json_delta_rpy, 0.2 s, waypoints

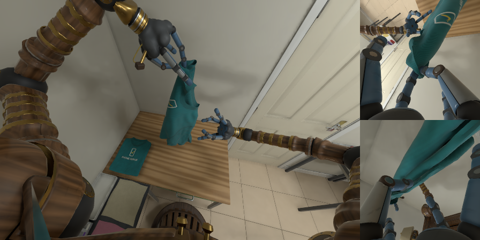R 578 -48 1306, -10 97 21, -100 -10 0, 56, tips 0 -38 179, 146 0 157, 0 38 179, -140 0 163. L 596 103 1653, 35 -57 -74, -27 70 -66, 0, tips 0 10 178, 116 0 177, 7 -9 180, -116 0 177. Base. Head 11 49. Camera 115 14 1875, 64 12 -76, 18 -98 0

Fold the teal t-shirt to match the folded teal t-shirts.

{"right": {"position": {"x": -1.2, "y": 13.9, "z": 3.2}, "rotation": {"roll": 0.0, "pitch": 0.1, "yaw": 0.5}, "index": {"index_x": 0.5, "index_y": 0.0, "index_z": 0.5}, "middle": {"middle_x": 0.0, "middle_y": 0.1, "middle_z": 0.0}, "ring": {"ring_x": -5.6, "ring_y": 0.0, "ring_z": -5.6}}, "left": {"position": {"x": 0.3, "y": 0.4, "z": 0.1}, "thumb": {"thumb_x": 0.0, "thumb_y": -17.2, "thumb_z": -11.4}, "index": {"index_x": 0.5, "index_y": 0.0, "index_z": -0.8}, "middle": {"middle_x": -7.1, "middle_y": 29.9, "middle_z": -21.1}, "ring": {"ring_x": -0.2, "ring_y": 0.0, "ring_z": 0.0}}}
